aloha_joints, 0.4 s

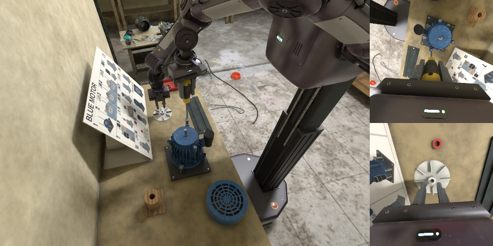R joints 75 36 -122 58 -48 9 30, 535 -337 64, 1 0 -100, -100 1 -1, 26. L joints 120 -3 -118 90 -62 30 -74, 447 -61 364, 0 3 -100, 98 21 0, 33. Torso joints 911. Base. Camera 577 473 821, -14 -65 -75, -97 25 -3
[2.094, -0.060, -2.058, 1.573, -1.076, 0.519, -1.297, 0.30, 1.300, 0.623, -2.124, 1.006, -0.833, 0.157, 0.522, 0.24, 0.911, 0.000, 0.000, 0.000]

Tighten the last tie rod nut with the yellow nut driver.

[1.989, -0.026, -1.938, 1.531, -1.230, 0.448, -0.417, 0.00, 1.304, 0.627, -2.124, 1.013, -0.835, 0.155, 0.523, 0.24, 0.910, 0.000, 0.000, 0.000]
